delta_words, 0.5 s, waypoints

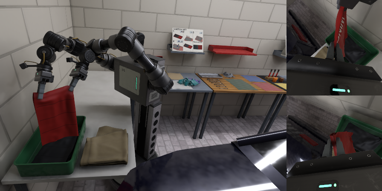R -473 418 717, -6 85 -52, -68 35 65, 14. L -365 421 824, -28 69 -67, -68 34 65, 4. Base. Camera 1626, 3 46 89, 100 -7 0

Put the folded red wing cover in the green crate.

R left 45 near 42 tipnear 12 cw 31 tipright 1 close 4 L left 7 up 1 near 109 tipnear 11 cw 30 tipright 4 close 1
